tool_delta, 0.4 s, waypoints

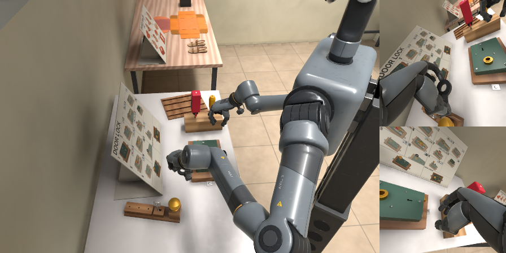R 125 862 939, -1 100 0, -93 -1 38, 24, tips 17 26 124, 25 67 125, 6 67 125, -13 40 67. L -36 839 645, 0 100 0, 58 0 -81, 22, tips 17 -20 108, 26 -72 109, 6 -44 66, -13 -41 59. Base. Camera 1005, 0 69 73, 100 1 0

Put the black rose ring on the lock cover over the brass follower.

R500500500500500500501t500499500i500501501r500500500 L607472532500501529485t501497499i500503499m500500500r500500500 B500500500
